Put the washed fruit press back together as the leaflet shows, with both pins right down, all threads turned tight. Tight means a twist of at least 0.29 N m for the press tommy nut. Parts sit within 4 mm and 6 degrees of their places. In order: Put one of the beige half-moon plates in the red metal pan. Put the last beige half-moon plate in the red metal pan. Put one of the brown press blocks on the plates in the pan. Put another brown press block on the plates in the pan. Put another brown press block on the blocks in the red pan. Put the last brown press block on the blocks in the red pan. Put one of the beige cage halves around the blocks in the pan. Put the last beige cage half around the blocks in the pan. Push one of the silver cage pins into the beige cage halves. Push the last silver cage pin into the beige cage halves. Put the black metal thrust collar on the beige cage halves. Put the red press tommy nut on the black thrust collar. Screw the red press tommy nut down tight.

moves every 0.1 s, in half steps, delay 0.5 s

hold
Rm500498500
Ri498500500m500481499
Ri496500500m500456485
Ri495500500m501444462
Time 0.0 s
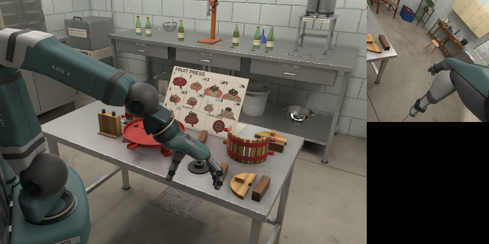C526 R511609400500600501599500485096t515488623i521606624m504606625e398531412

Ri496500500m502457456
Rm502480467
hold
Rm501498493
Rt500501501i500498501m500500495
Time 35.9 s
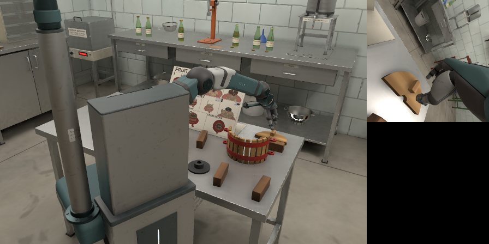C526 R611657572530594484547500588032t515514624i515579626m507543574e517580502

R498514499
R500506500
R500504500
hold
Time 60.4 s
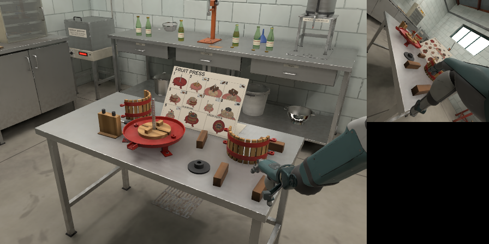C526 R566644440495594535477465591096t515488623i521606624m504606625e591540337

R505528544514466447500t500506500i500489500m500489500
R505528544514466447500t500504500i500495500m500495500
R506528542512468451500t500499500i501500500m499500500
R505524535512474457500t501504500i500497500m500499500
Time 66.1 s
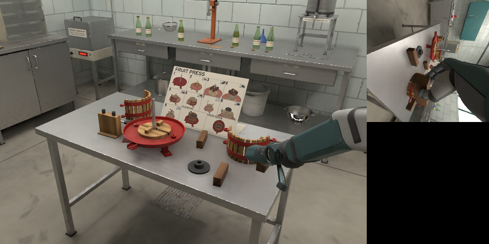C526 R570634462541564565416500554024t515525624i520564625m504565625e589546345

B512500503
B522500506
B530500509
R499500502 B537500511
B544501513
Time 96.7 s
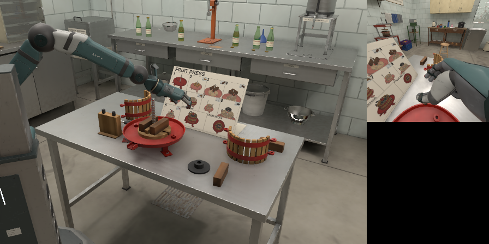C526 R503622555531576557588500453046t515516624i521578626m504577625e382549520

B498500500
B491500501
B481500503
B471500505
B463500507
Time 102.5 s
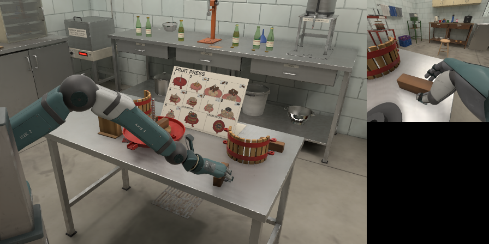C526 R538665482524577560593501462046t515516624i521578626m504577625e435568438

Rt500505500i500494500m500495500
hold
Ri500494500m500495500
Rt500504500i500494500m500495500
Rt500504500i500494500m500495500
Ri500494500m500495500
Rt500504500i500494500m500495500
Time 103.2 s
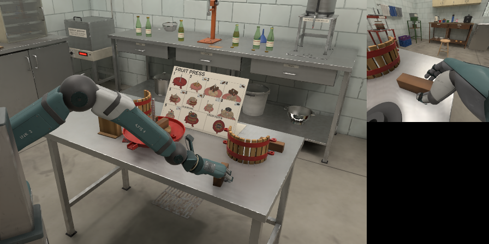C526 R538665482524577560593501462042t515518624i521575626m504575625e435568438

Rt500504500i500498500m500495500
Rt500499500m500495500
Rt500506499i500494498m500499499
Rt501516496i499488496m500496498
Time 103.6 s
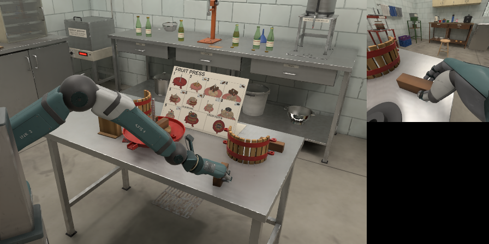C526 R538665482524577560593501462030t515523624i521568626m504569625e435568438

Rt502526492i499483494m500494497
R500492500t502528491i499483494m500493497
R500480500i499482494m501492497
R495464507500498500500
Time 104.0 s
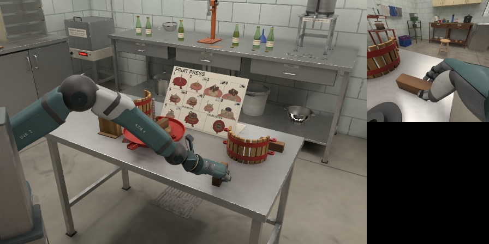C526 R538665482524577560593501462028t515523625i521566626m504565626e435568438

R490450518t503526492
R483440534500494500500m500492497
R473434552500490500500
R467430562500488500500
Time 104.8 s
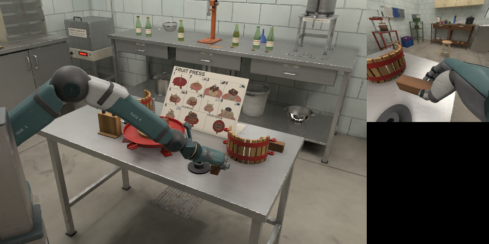C526 R535653488522577560594501465024t514525624i521564625m504565625e430562439

R463424571502488501500
R463426571500488500500
R462426573500486500500
R462426573500488500500
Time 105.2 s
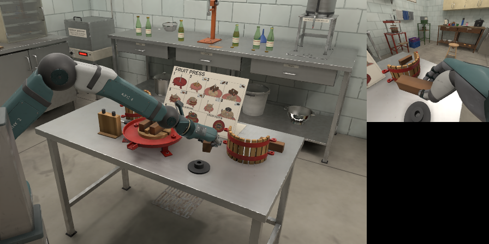C526 R527637502516577562597501474024t514525624i521564625m504565625e422555441

R463424571500488500500
R464428567500488500500
R467436562503490499500t504526491
R473446552503492499500
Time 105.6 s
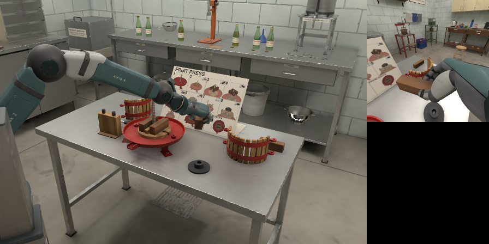C526 R519621517510577563599501483024t514525624i521564625m504565625e415550444

R478458541500494500500
R484472528500496500500
R492488514500498500500
hold
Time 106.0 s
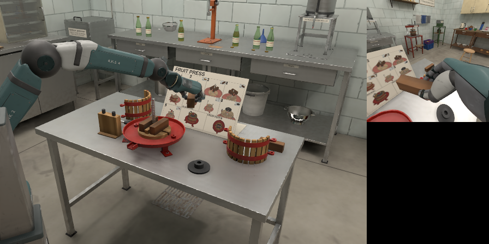C526 R511605532504577564600501492024t514525624i521564625m504565625e410548447

hold
hold
hold
hold
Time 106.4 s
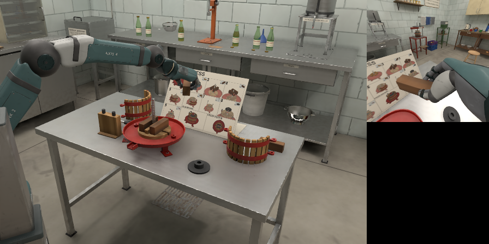C526 R507597539502576564600501496024t515526624i521564626m504565625e409548449

B500500506
B500500516
B500500528
B500500538
R497498501 B500500548
B500500557
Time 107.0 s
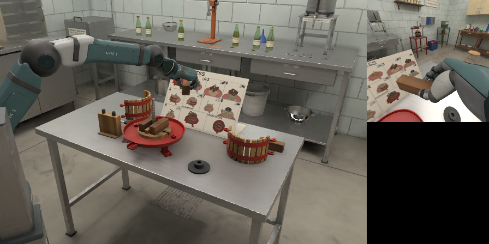C526 R507597540502577564600501496024t515526624i521564626m504565625e409548449

R497500501 B500500564
B500500569
B500500574
B500500576
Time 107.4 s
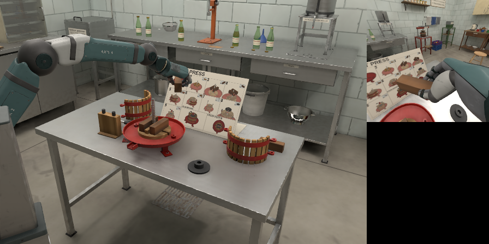C526 R496597550497577564600501504024t515526624i521564626m504565625e405548452

R497498501 B500500577
B500500576
B500500575
B500500571
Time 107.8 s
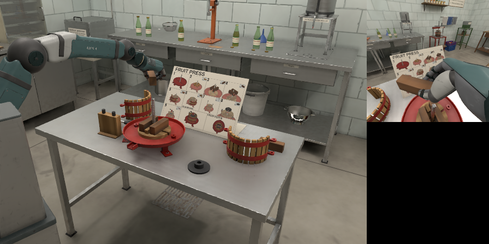C526 R466597570484576562597501523024t515526624i521564626m504565625e395548457

B500500565
R500500500 B500500557
B500500548
R501498498 B500500539
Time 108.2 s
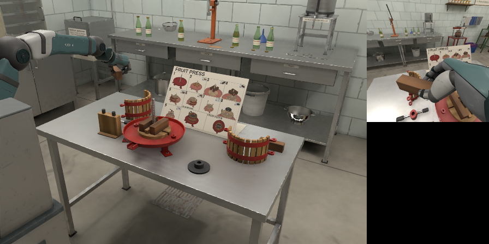C526 R423597587470576557589501545024t515526624i521564626m504565625e381548461

R503498499 B500500529
B500500518
B500500507
R502500501
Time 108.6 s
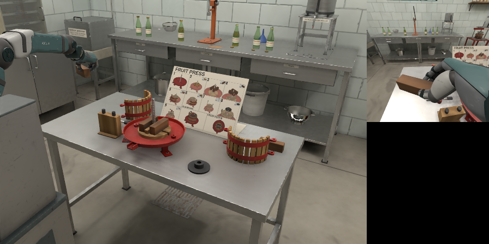C526 R385597594459576550578501562024t515526624i521564626m504565625e370548461

hold
hold
hold
hold
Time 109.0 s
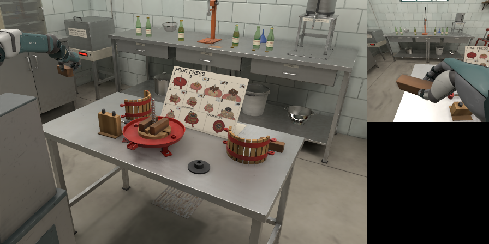C526 R368597594455577546572501569024t515526624i521564626m504565625e364548460

B497500500
B490500501
B483500502
B476500502
B470500503
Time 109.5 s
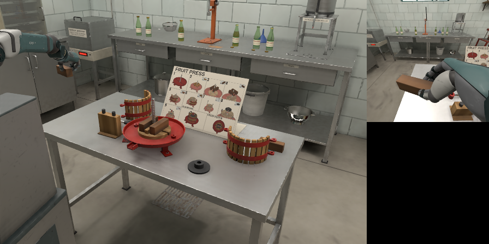C526 R368597594455577546572501569024t515526624i521564626m504565625e364548460

B464500504
B458500504
B453500504
B447500504
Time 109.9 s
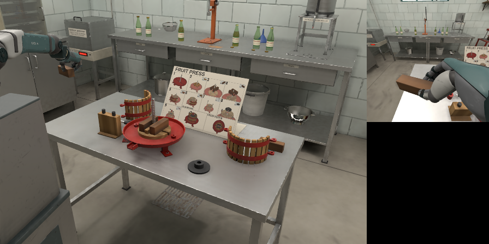C526 R371597593455577546572501569024t515526624i521564626m504565625e368548459

B443500505
B439500506
B436499506
B433499506
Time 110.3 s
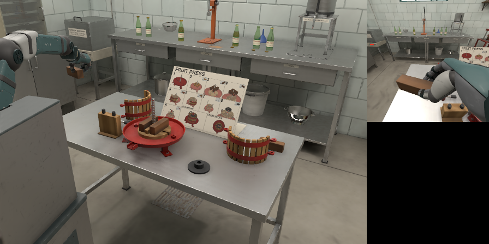C526 R384597588454577545571501570024t515526624i521564626m504565625e382548455

B431500504
B430500504
B429500506
B428499506
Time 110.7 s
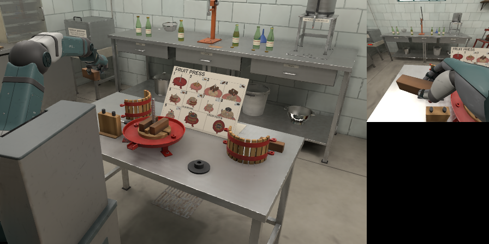C526 R405597581454577545570501571024t515526624i521564626m504565625e405548448

B429499506
B430500505
B432500504
B434500506
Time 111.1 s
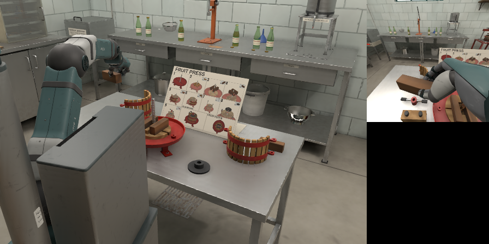C526 R432597573453577544569501572024t515526624i521564626m504565625e433548439

B438500506
B442500505
B446500505
B451500504
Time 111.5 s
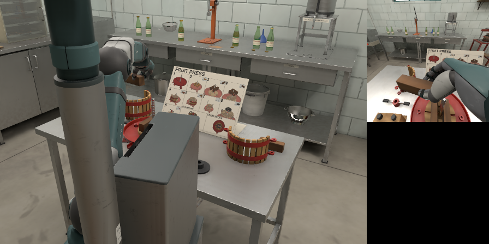C526 R459597565452577543568501573024t515526624i521564626m504565625e463548431

B456500504
B462500504
B468500503
B474500502
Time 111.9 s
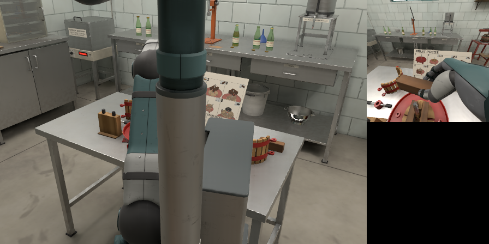C526 R483597558452577542567501574024t515526624i521564626m504565625e489548425

B481500502
B488500501
B495500500
hold
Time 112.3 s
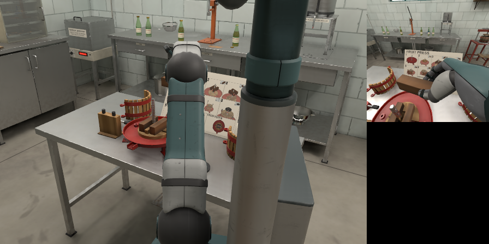C526 R500597553451576542566501575024t515526624i521564626m504565625e508548420

hold
hold
R481502489500498500500 B500500500
R457506477502494501500
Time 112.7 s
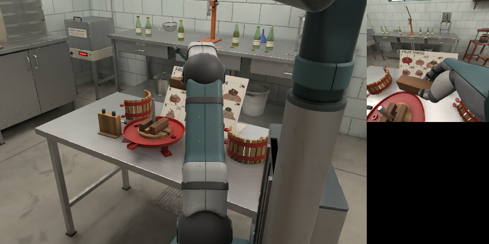C526 R507597551451576542565501576024t515526624i521564626m504565625e516548418

R438508467502492501500
R427512462502490501500
R415516459502488501500
R411524459501486503500
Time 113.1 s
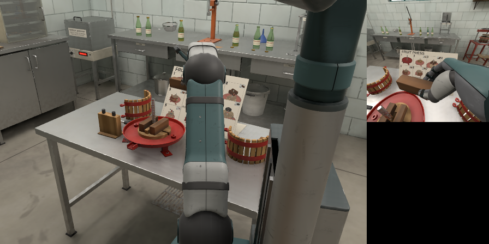C526 R507597551451577542565501576024t515526624i521564626m504565625e516548418

R418546478501488503500
R433570504502490501500
R452586525
R471586533499496502500
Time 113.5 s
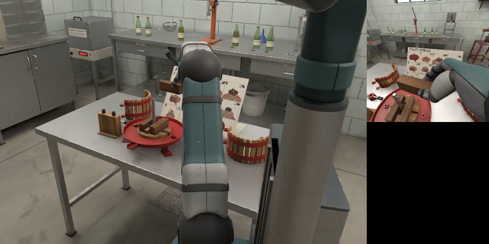C526 R495599545448576539561500580024t515526624i521564626m504565625e513544413

R482574531
R486562527
R489544519
R494526513
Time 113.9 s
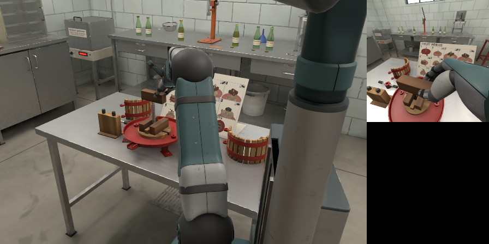C526 R478609540444575535553500585024t515526624i521564626m504565625e508545413

R498512506
R499506502
R499502502
hold
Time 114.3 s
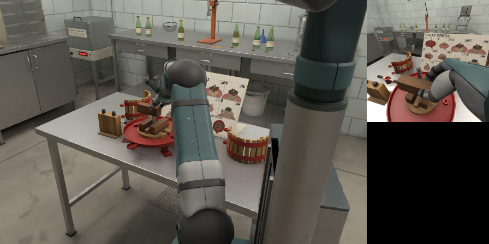C526 R473626547443575534552501586024t515526624i521564626m504565625e505554423

hold
hold
R502510501503500499500
R505522504
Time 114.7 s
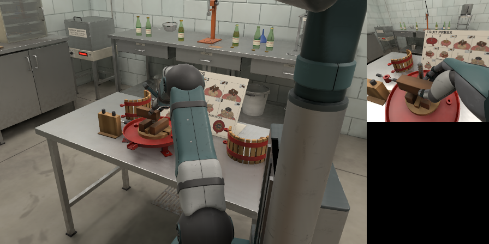C526 R472630549443574534552501586024t515526624i521564626m504565625e505557426

R504532506
R504532506501500498500
R505522504
R504514502
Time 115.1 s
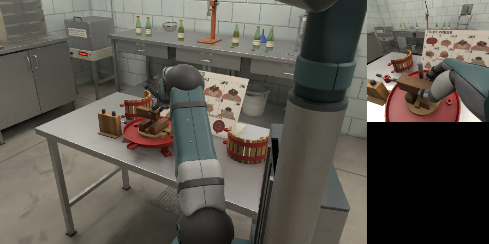C526 R472630549443574534552500586024t515526624i521564626m504565625e504557426

R500506500
R500502500
hold
R500500500
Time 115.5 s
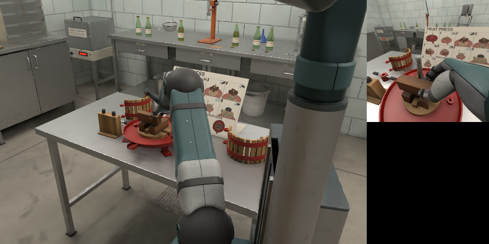C526 R473637551443575535551499586024t515526624i521564626m504565625e504560429

hold
hold
Rt502520495i500486496m500494498
Rt501507499i500495499m500498500
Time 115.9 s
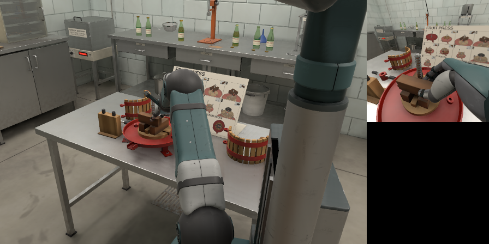C526 R473638551443575535551499586024t515526624i521564626m504565625e504561429

Rt500499500i500501500m500501500
Rt500497500i499503500m500503500
Rt500496500i499505500m500505500
Rt500490499i500513499m500512499
Rt500492500i500511499m500510500
Rt500496500i500507500m500506500
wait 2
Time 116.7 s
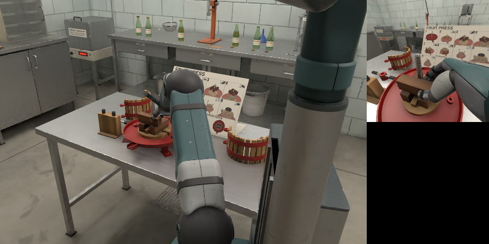C526 R473638551443575535551499586029t515523624i521567626m504567625e504561430

R500498500
R500490500
R500482500
R500474500
R502472501
R509472508
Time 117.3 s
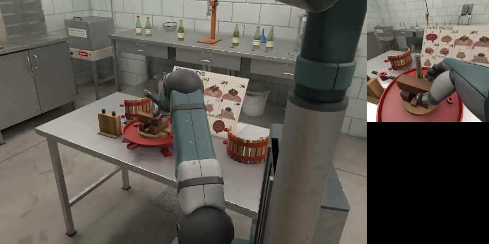C526 R473638551443575535551499586047t515516624i521578626m504577625e504561430

R521474518499502497500
R536484533496502494500
R551490548494504493500
R559496556492504492500
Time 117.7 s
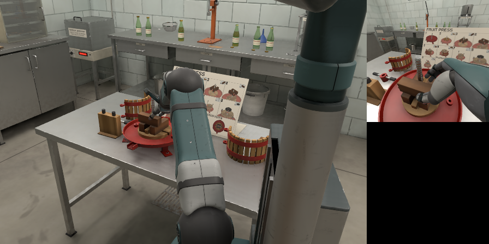C526 R473635551443575535551499586046t515516624i521578626m504577625e505559428

R561496555493504491500
R554496547
R541496535498502495500
R524498519
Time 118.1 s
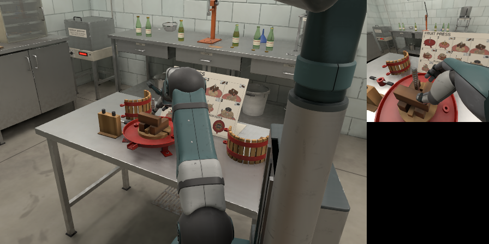C526 R478630555445576535552499585046t515516624i521578626m504577625e506560429

hold
R502498501500500500500
R500498500
hold
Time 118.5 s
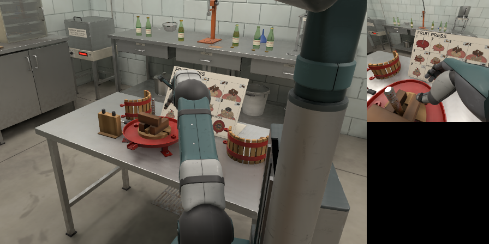C526 R490629566451581532555500584046t515516624i521578626m504577625e510571437

hold
B496500500
B488500501
B480500502
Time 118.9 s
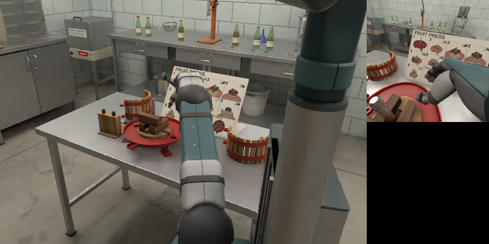C526 R493629569452582532555500584046t515516624i521578626m504577625e511574439

B472500502
B465500503
B458500503
B452500504
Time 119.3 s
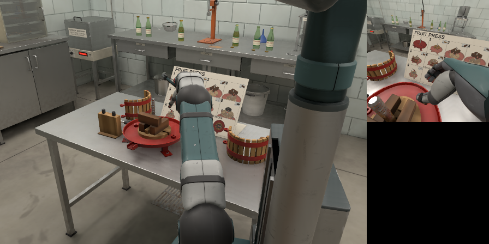C526 R494629569452582531555500584046t515516624i521578626m504577625e512574439

B445500504
B441500505
B437500505
B434500505
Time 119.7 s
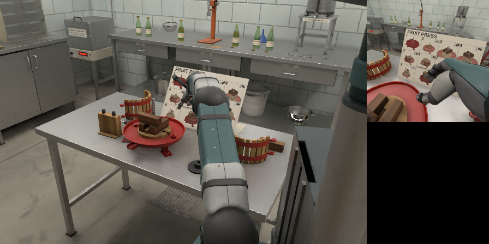C526 R506629566452582531554500584046t515516624i521578626m504577625e523574437

B432500505
B430500505
B431499505
B431499505
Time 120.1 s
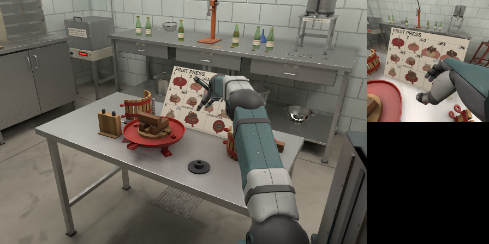C526 R528629560452582531553500585046t515516624i521578626m504577625e545574432

B433500504
B436500503
B440500504
B444500504
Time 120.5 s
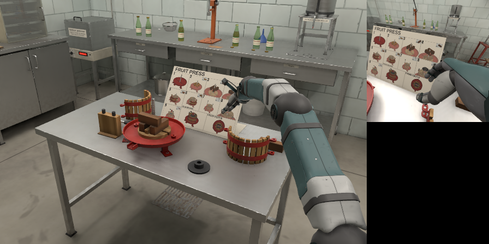C526 R555629554451582530552500585046t515516624i521578626m504577625e573574426

B450500504
B456500504
B462500503
B469500502
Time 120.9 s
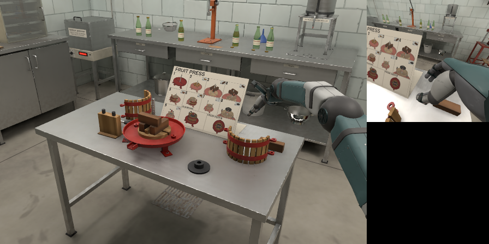C526 R581629548451582529551500586046t515516624i521578626m504577625e601574421

B477500502
B485500501
hold
hold
